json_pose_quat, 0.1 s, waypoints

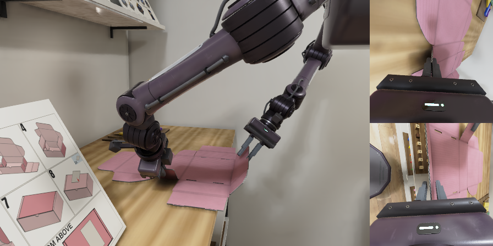R 335 -60 840, 48 44 -76, 80 14 59, 22. L 518 182 841, 13 -70 -71, 12 -69 71, 2. Base. Camera 167 857 1137, 38 -90 -20, -92 -39 2
{"right": {"position": [0.335, -0.060, 0.840], "rotation": [0.063, 0.558, 0.754, 0.341], "gripper": 0.022}, "left": {"position": [0.518, 0.182, 0.841], "rotation": [0.382, 0.920, 0.081, 0.035], "gripper": 0.002}, "base": [0.000, 0.000, 0.000]}

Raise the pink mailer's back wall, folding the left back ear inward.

{"right": {"position": [0.320, -0.077, 0.880], "rotation": [0.059, 0.559, 0.755, 0.338]}, "left": {"position": [0.519, 0.181, 0.840], "rotation": [0.376, 0.922, 0.081, 0.038], "gripper": 0.000}, "base": [0.001, -0.001, 0.000]}
